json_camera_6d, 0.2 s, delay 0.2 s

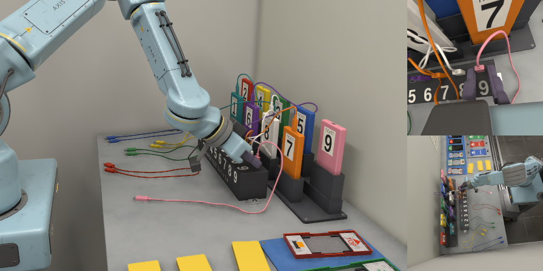R 104 50 915, 72 56 40, 27 31 -91, 21. Base. Camera 1212, 3 -95 -31
{"arm": {"position": [0.104, 0.050, 0.915], "rotation": [0.639, -0.766, -0.069, 0.270, 0.307, -0.913], "gripper": 0.021}, "base": [0.000, 0.000, 0.000]}

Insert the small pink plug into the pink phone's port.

{"arm": {"position": [0.060, 0.018, 0.891], "rotation": [0.705, -0.708, -0.038, 0.261, 0.309, -0.914], "gripper": 0.021}, "base": [0.000, 0.000, 0.000]}
